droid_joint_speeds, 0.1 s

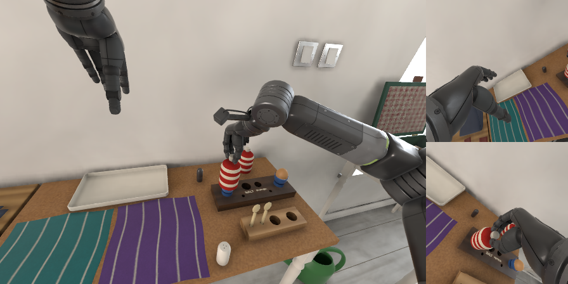R joints 114 54 -81 106 73 -84 51, 562 -243 186, -1 0 -100, 100 0 -1, 15, tips 15 29 124, 24 58 125, 6 59 126, -10 43 56, -22 42 51. L joints 137 15 -78 75 -95 100 -120, 535 24 384, 0 0 -100, -100 0 0, 96, tips 15 12 123, 21 -106 124, 4 -106 125, -13 -107 122, -28 -104 102. Torso joints 159. Base. Head -19 19. Camera 187 -32 480, 80 -31 -51, -32 -94 7

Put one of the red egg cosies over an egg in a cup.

[-0.04, 0.01, -0.01, 0.02, -0.04, 0.03, 0.02, 0.99, 0.000, 0.000, 0.000, 0.000, 0.000, 0.000, 0.000, 0.000, 0.000, 0.000, 0.000, 0.000, 0.000, 0.000, 0.000, 0.00, 0.00, 0.00, 0.00, 0.00, 0.00, 0.00, 0.00, 0.000, 0.000, 0.000, 0.000, 0.000, 0.000, 0.000, 0.000, 0.000, 0.000, 0.000, 0.000, 0.000, 0.000, 0.000, 0.000, 0.000, 0.000, 0.00, 0.00, 0.00]
